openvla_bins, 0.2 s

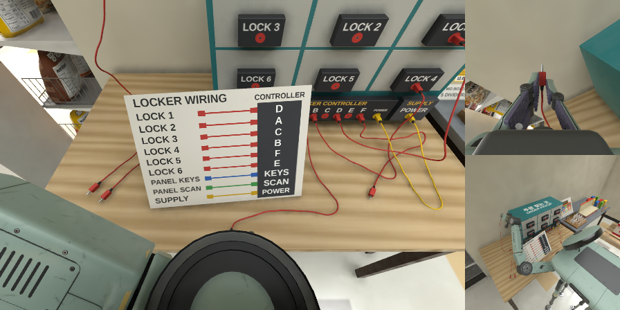R -215 -473 381, -6 -60 80, 81 44 39, 12. Base. Head 0 53. Camera 562, 0 -60 -80

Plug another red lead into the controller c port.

151 96 117 160 120 111 0 128 128 128 128 128
